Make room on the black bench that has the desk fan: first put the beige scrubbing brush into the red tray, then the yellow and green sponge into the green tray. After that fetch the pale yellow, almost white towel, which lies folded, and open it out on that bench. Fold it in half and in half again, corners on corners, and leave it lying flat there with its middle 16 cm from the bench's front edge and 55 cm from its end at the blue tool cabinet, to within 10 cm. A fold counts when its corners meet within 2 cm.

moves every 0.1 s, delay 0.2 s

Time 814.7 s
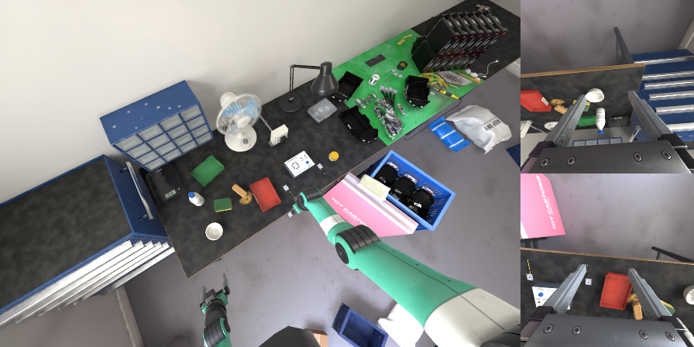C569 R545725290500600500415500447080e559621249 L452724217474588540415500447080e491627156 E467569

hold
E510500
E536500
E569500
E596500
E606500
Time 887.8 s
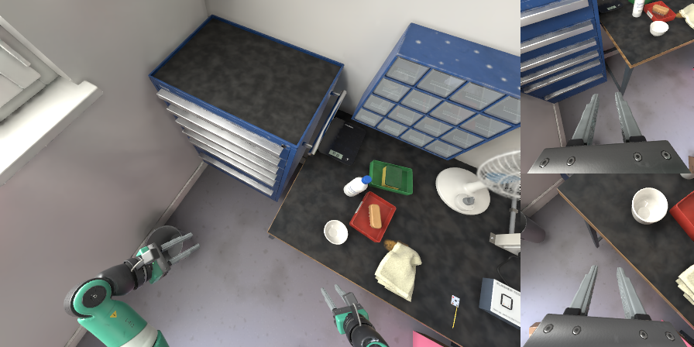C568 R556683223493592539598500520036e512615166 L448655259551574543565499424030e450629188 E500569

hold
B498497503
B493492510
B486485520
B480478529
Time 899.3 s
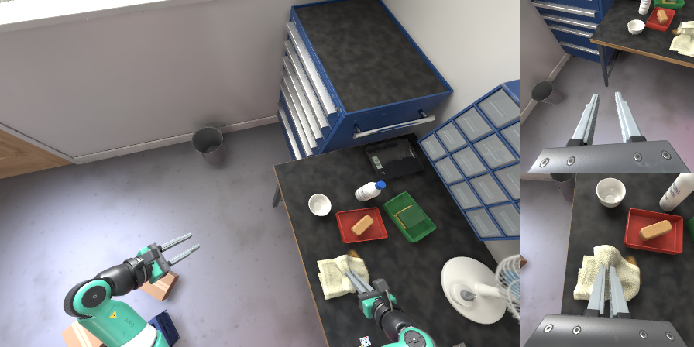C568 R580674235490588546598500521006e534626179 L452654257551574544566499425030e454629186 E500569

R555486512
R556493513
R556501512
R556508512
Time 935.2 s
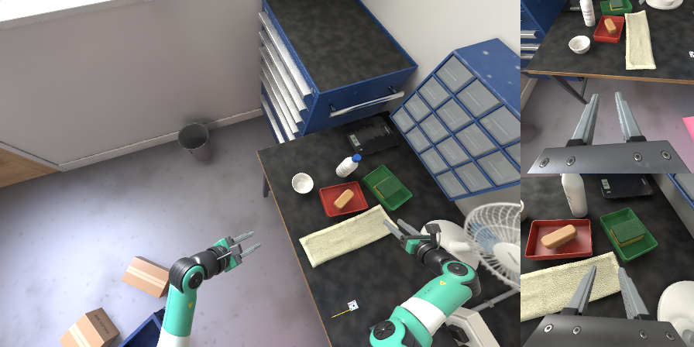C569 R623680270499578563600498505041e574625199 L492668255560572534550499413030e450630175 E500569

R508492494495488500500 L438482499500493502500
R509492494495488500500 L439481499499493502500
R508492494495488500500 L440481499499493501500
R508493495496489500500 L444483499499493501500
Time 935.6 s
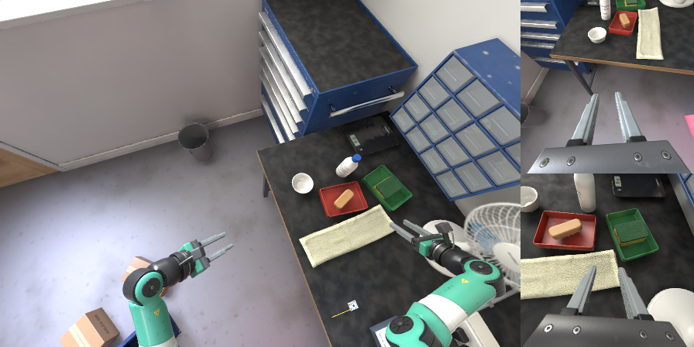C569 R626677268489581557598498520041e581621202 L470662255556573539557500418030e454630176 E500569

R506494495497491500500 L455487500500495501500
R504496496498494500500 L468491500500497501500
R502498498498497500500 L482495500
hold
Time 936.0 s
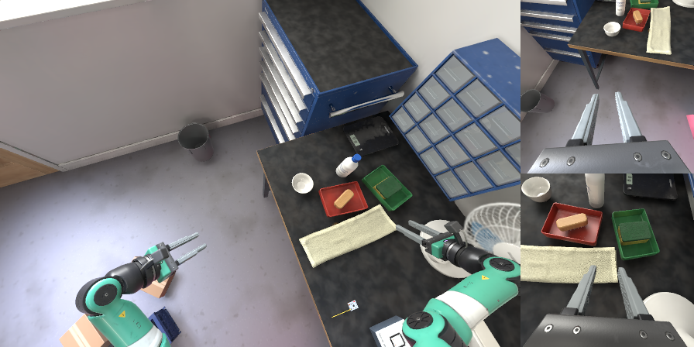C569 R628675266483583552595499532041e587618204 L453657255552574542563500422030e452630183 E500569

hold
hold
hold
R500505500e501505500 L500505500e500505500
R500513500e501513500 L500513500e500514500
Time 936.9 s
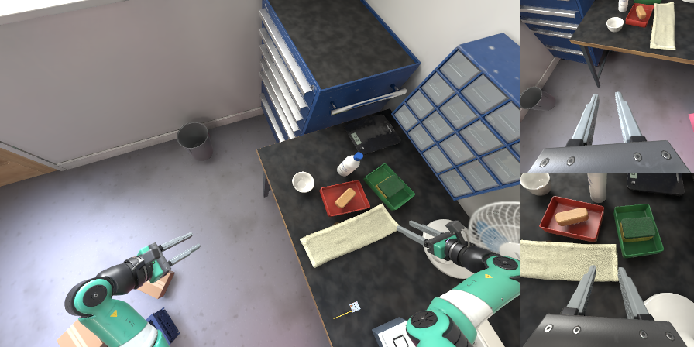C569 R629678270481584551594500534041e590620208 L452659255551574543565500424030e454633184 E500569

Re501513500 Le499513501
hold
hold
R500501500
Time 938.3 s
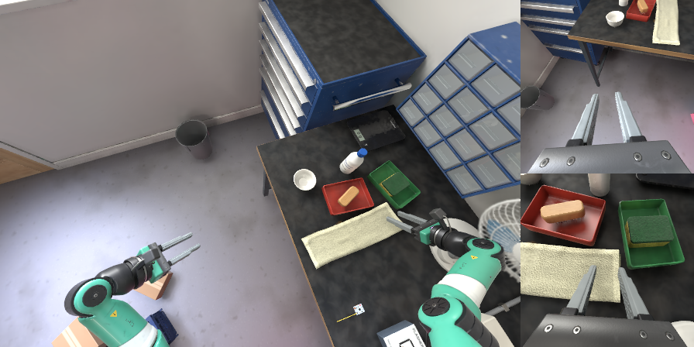C570 R621683280477584550592501540041e591607216 L447655254551574543565500424030e449629182 E500569

hold
hold
hold
hold
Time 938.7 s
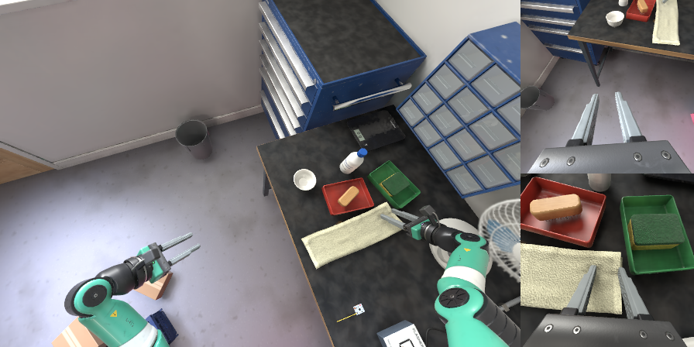C570 R621687281478584550591500540041e594603219 L447655253551574543565500424030e449629182 E500569

R500501500500500500496
hold
hold
R499502500500500500496
Re498503499
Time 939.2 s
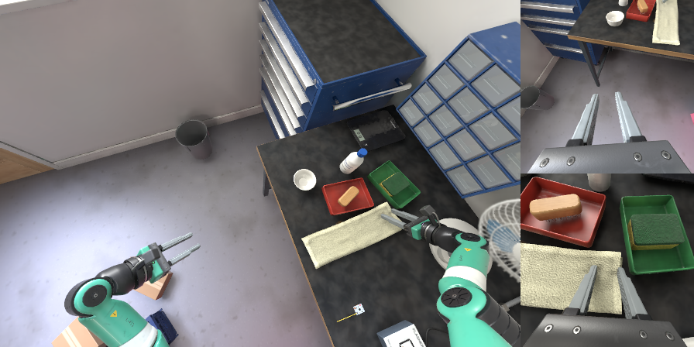C570 R621687281478584550591500540037e594603219 L448655254551574543565500424030e449629182 E500569

R499501500500500500496
hold
R498502499500500500496
hold
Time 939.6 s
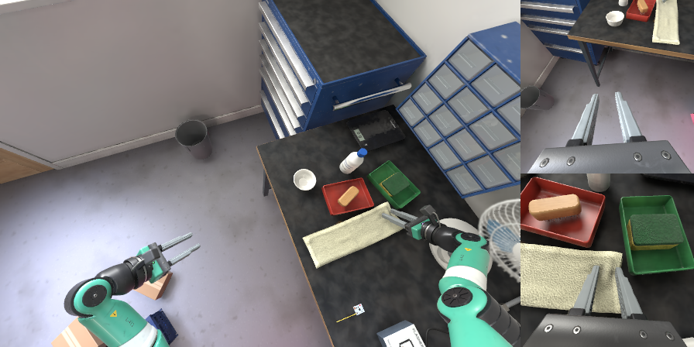C570 R621687281478584550591500540030e594603219 L447655253551574543565500424030e449630183 E500569

R499502499500500500496
hold
R499501499500500500496 L500500500
hold
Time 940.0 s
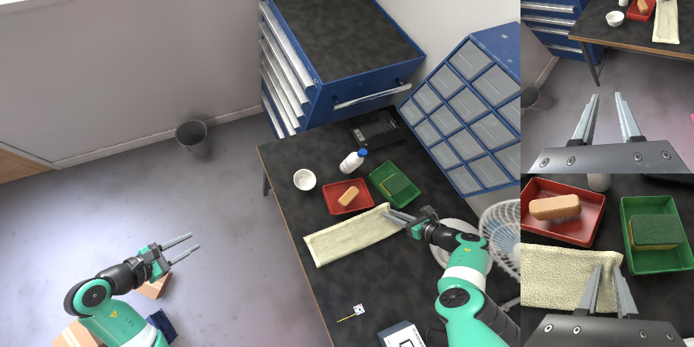C570 R621687281478584550591500540022e594603219 L447655253551574543565500424030e449629183 E500569

R498502499499500500496
hold
R499501499500500500496
R499501499500500500500
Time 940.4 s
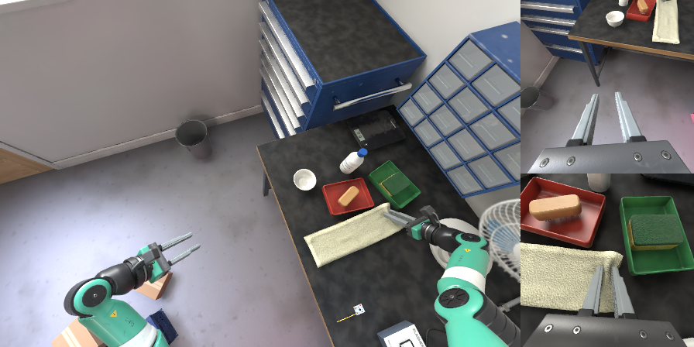C570 R621687281478584550591500540015e594603219 L448655254551574543565500424030e449629183 E500569

R499502499500500500497
hold
R499501499500500500497
hold
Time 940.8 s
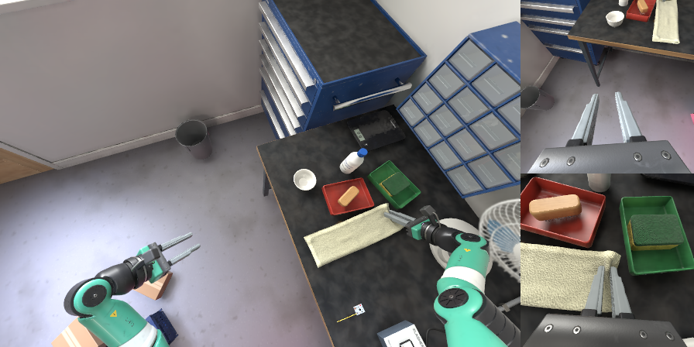C570 R621687281478584550591500541011e594603219 L448655254551574543565500424030e449629183 E500569

hold
hold
hold
R497494499
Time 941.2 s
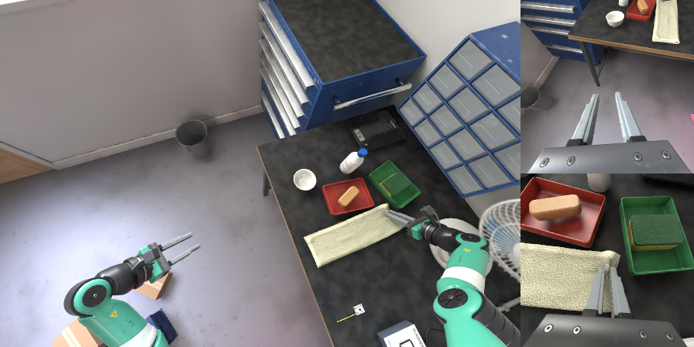C570 R621687281478584550591500541009e593604219 L448655254551574543565500424030e449629183 E500569

R494484497
R488471495
R484461493
R477456491
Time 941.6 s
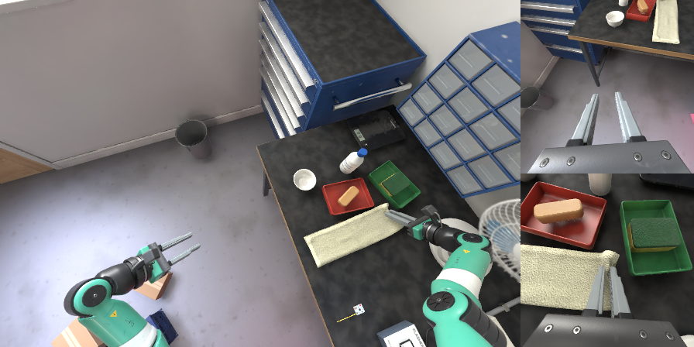C570 R619682281478584550591500541009e588611215 L447655253551574543565500424030e449629183 E500569

R470457488
R462461486
R458466484
R454472483
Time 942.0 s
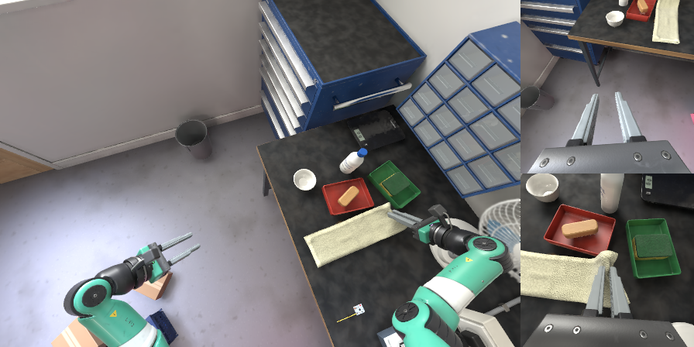C570 R610667277479584550592499540009e577620208 L447655254551574543565500424030e449629183 E500569

R451478481
R448485480
R447491479
R447498479
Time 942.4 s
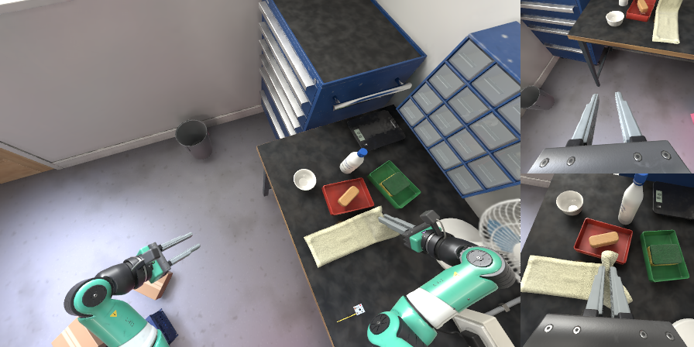C570 R593659271479584550592499540009e566626201 L447655254551574543565500424030e449629183 E500569

R447504479
R448512480
R451519481
R455525483
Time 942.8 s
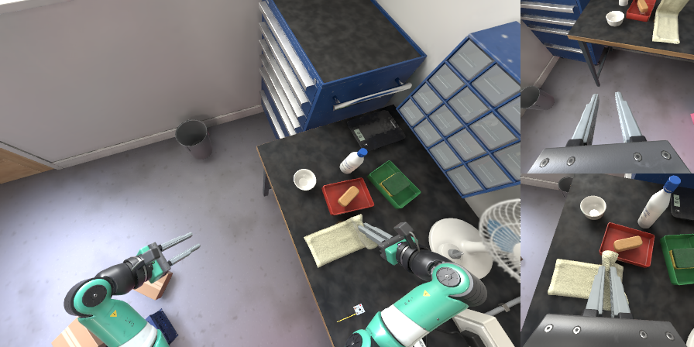C570 R575659263479584550592499540009e552629190 L448655254551574543565500424030e449629183 E500569

R460529485
R468530488
R478531491
R485531494
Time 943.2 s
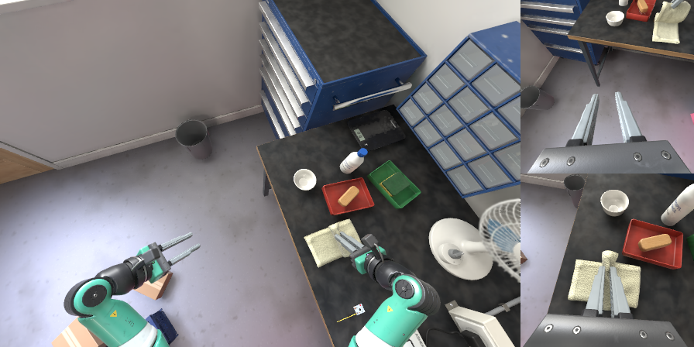C570 R560669258478584550591500540009e543629177 L447655253551574543565500424030e449629183 E500569

R488531495
R490527496
R492522496
R496514498
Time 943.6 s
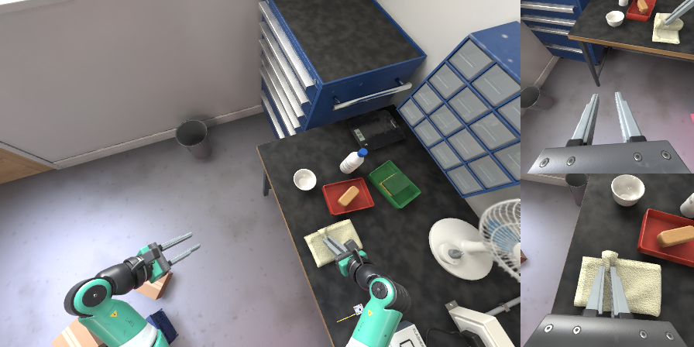C570 R555680256478584550591500541009e541628172 L447655253551574543565500424030e449629183 E500569

hold
hold
hold
R499500500499500500532
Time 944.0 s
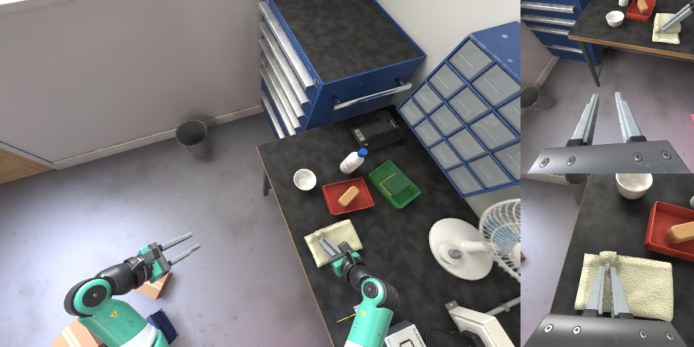C570 R554684255478584550591500540009e541628171 L448655254551574543565500424030e449629183 E500569

hold
hold
hold
hold
hold
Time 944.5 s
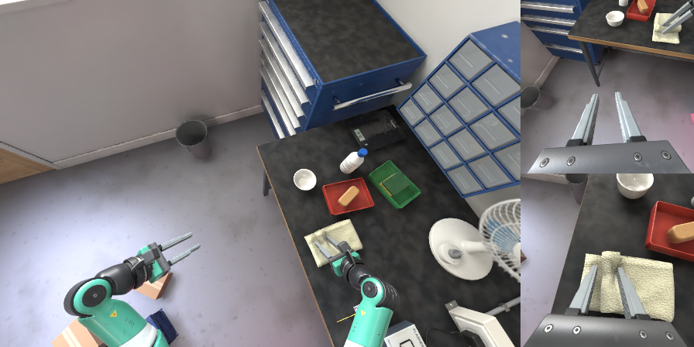C570 R554684255478584550591500540041e541628171 L448655254551574543565500424030e449629183 E500569

R499500499
R494500498
R487500495
R477498491
R472494487502500501500
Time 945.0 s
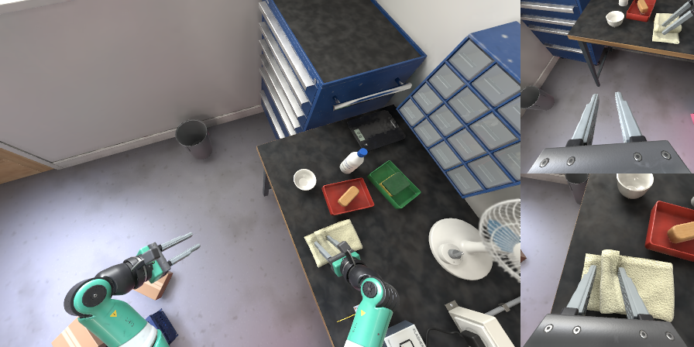C570 R552684255478584550591500540041e541627169 L448655254551574543565500424030e449629183 E500569

R474484484504501502500
R485473482506502503500
R502462480508504503500
R518458478510507504500
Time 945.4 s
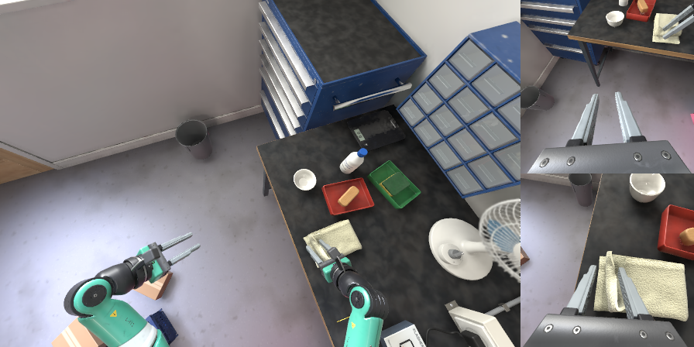C570 R544680250478582552592500540041e540624159 L447655253551574543565500424030e449629183 E500569

R529459478510509503500
R533463479510511503500
R535465480509511502500
R536465479509511502500
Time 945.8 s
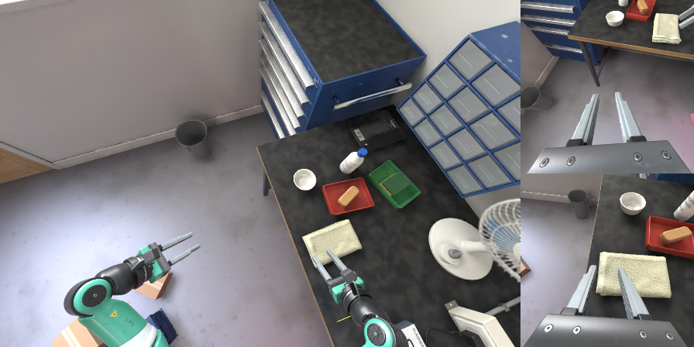C570 R550666242479575563595500532041e522620159 L447655253551574543565500424030e449629183 E500569

R533469480508510502500
R527476484506508501500
R518485489504505501500
R509492494
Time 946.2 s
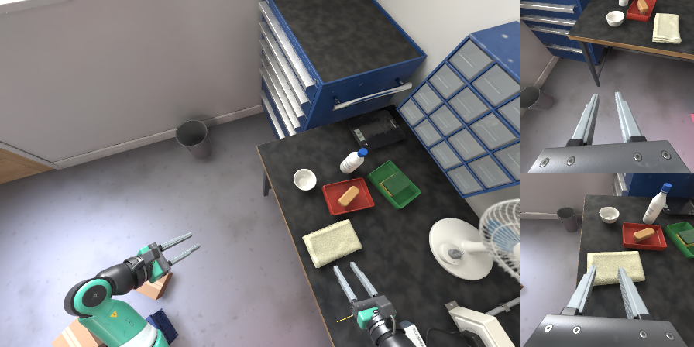C570 R562654235486567573598500518041e513621180 L448655254551574544565500424030e449629183 E500569

hold
hold
hold
R495507507498497499496
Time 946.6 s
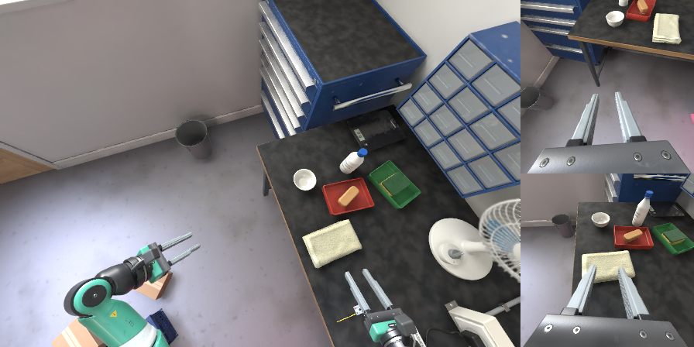C570 R565651233488566575599500515041e515622184 L447655254551574543565500424030e449629183 E500569

R488513514496494498500
R480521521493491498500
R476525525491489497496
R474529529490488497500
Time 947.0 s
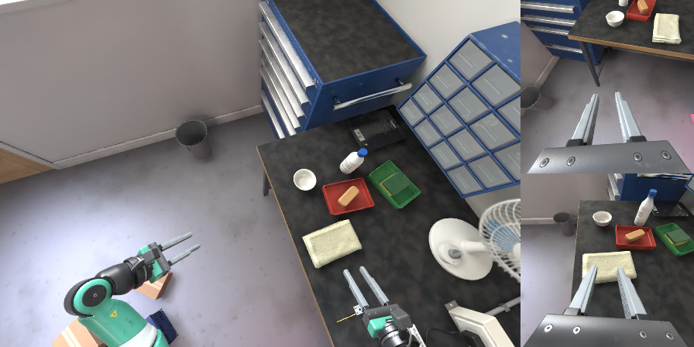C570 R563654236486568572598500520037e515621175 L447655254551574543565500424030e449629183 E500569

R472531532489486496496
R469532534489485496500
R468533535489485495496
R472534530491487496500
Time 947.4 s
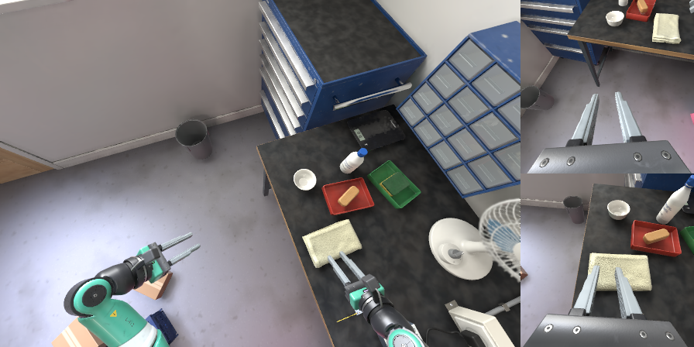C570 R553664246478577559594500535029e533625163 L448655253551574543565500424030e449629183 E500569

R480535522493491497496
R488533512496495499500
R495529505498498500496
R499523501
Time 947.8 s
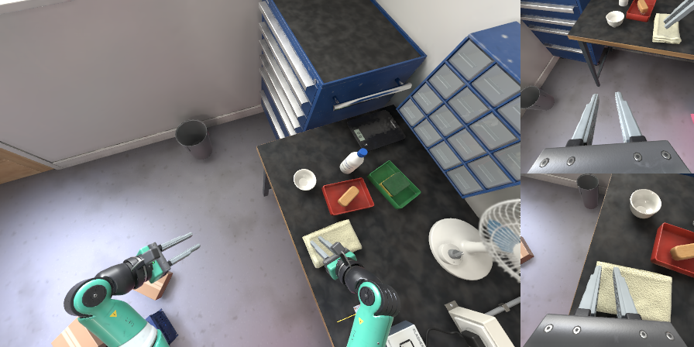C570 R544677256474584547587500549021e544628170 L447655254551574543565500424030e449629182 E500569

R500517500500500500496
R500512500
R500506500500500500497
R500503500
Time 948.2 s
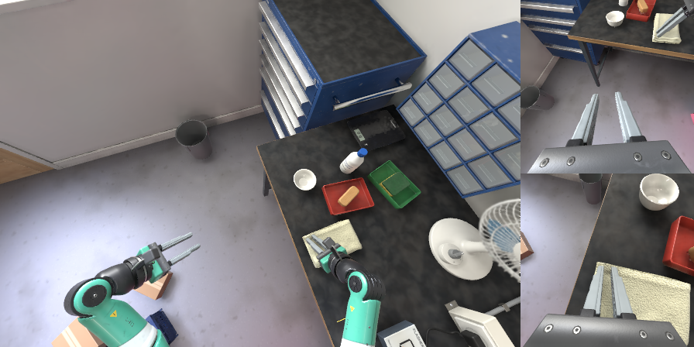C570 R543685257473585546587501550013e544628171 L448655254551574543565500424030e449629183 E500569

R500502500500500500497
hold
hold
R500497499
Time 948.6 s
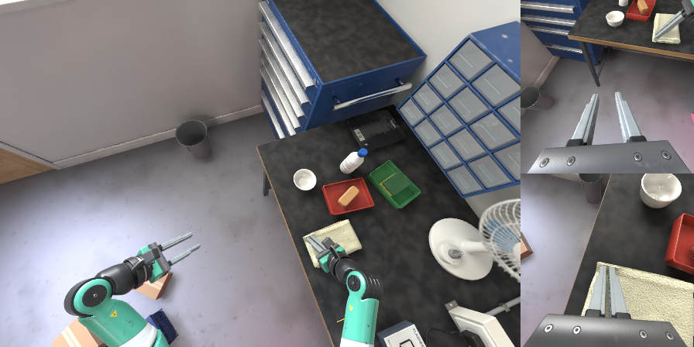C570 R543686257473584546587501550004e544628171 L448655254551574543565500424030e449629183 E500569

R500492499
R500482500500499500500
R500472500500498500527
R502462499502495501500
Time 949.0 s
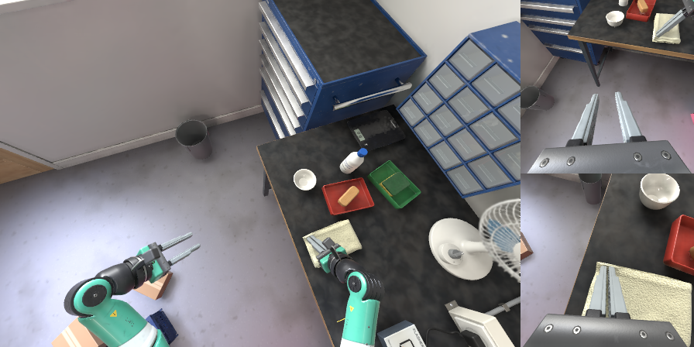C570 R543683257473585546587501550003e544628170 L447655253551574543565500424030e449629183 E500569

R504458498503491503500
R506459496505486504500
R508462496506483505500
R508465495507481506500
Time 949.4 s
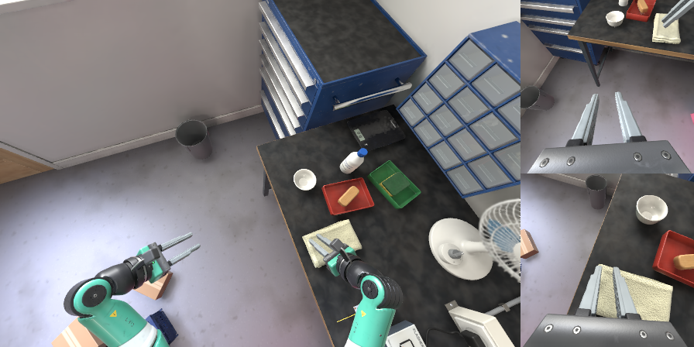C570 R544669256466582546582501558030e543628173 L447655253551574543565500424030e449629183 E500569

R508468495507482506500
R506475496505485505500
R504482497504489503500
R502491498
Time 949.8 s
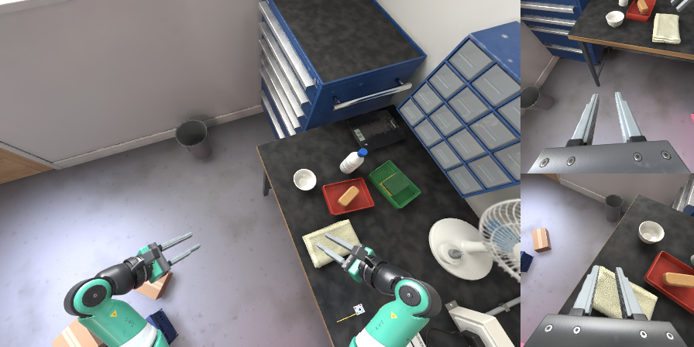C570 R547657254451576544567500574030e545629181 L448655254551574543565500424030e449629183 E500569

hold
hold
R500500500
hold
hold
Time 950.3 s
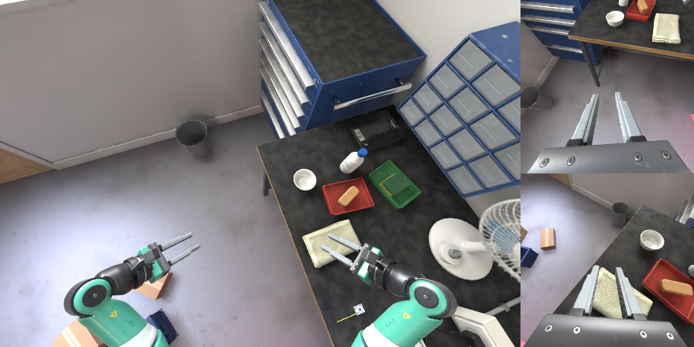C570 R547655254448574543563500577030e547629183 L448655254551574543565500424030e449629183 E500569

hold
R497507502498503499496
R494516505497508498500
R489527508495514497500
R486535510494518495496
R485540511493519494500
R486541511494519494496
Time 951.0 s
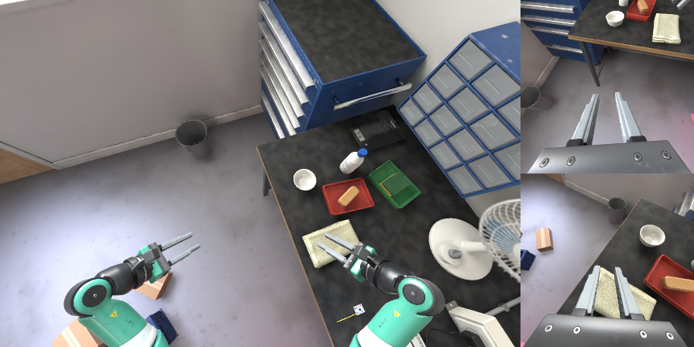C570 R545661256455577544572501570023e544629178 L447655253551574543565500424030e449629183 E500569

R489540508496515495500
R493537504498510497496
R497531501
R499525500499502500496
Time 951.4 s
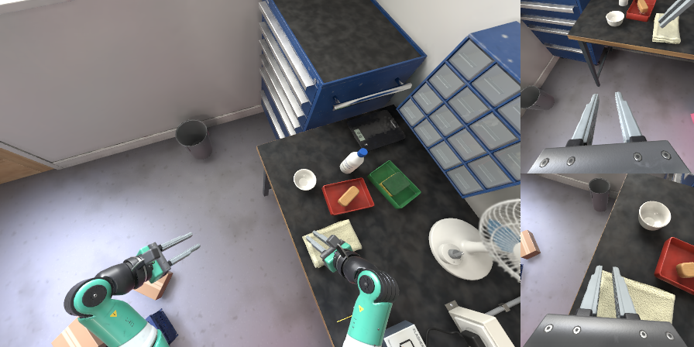C570 R540676260470583547584501554015e545628172 L447655254551574543565500424030e449629183 E500569

R500519500
R500514500500500500497
R500509500
R500505499500500500497
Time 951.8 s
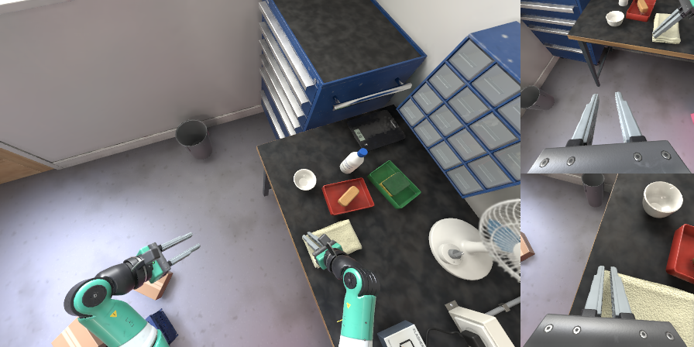C570 R540685260472584546586501551005e545628172 L447655254551574543565500424030e449629183 E500569

R500503500
R500502499500500500507
R500502499
hold
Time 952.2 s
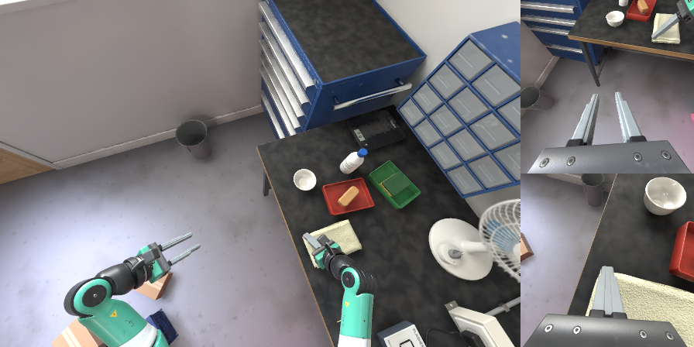C570 R540686260471583547586501551000e545628172 L448655254551574543565500424030e449629182 E500569

hold
R500502499499500499500
hold
hold
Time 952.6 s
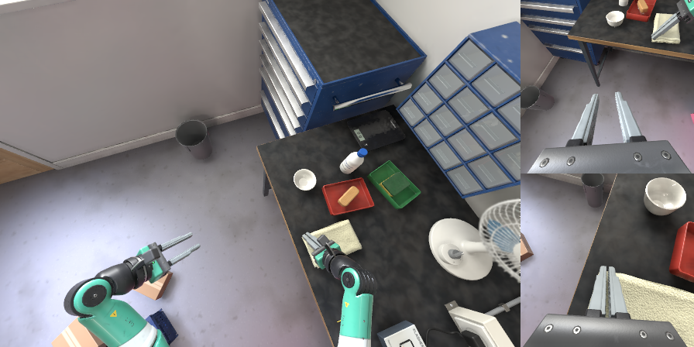C570 R540686260471583547586500551004e545628172 L448655254551574543565500424030e449629183 E500569

hold
R500498499
R500493499
R501483499
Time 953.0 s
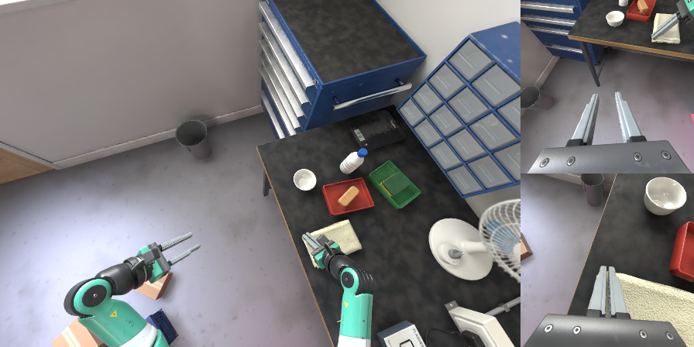C570 R540686260472584547586500551004e545628172 L447655254551574543565500424030e449629183 E500569

R501473499500499500526
R503463498501496501500
R506458496503492503500
R510457493504487504500
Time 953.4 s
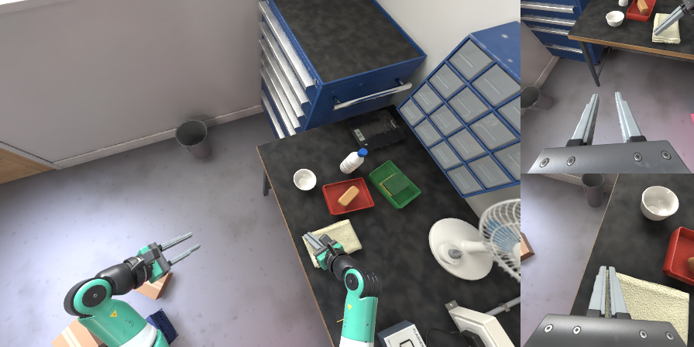C570 R540678259471584547585500552018e545628172 L447655254551574543565500424030e449629183 E500569

R513460491506483505500
R514463490506481505500
R514466490506482506500
R512473492505485505500
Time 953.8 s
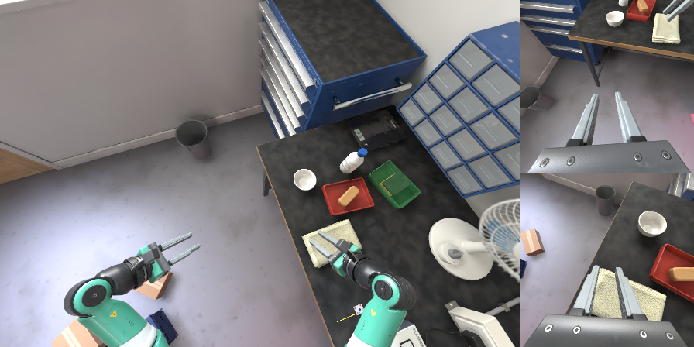C570 R544663256458579545574501567030e544629177 L447655254551574543565500424030e449629183 E500569

R508481494504489503500
R504490497
hold
hold
